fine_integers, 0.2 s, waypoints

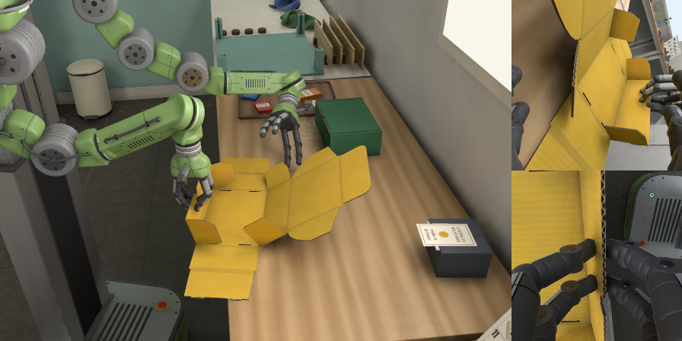R 408 -106 925, 1 0 -100, -100 -8 -1, 0, tips 18 -6 146, 18 8 146, -18 8 146, -18 -6 145. L 587 147 952, 3 -93 -36, -42 -34 84, 126, tips 19 72 146, 18 -72 147, -18 -72 147, -18 73 147. Base. Camera 790 -1114 1711, -18 82 -55, 98 19 -3
40807,-10567,92514,-23049,21250,-71,0,1809,-589,14557,1842,754,14578,-1842,792,14575,-1842,-552,14523,58741,14718,95232,19076,-3987,3159,12610,1856,7237,14639,1842,-7200,14671,-1842,-7221,14679,-1842,7288,14695,0,0,0

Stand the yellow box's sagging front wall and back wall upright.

40755,-10397,92447,-23021,21285,-12,0,1809,-696,14562,1842,861,14584,-1842,900,14579,-1842,-654,14524,58737,14694,95239,19089,-4032,3207,12610,1849,7210,14692,1842,-7237,14658,-1842,-7212,14696,-1842,7234,14683,-14,-40,1
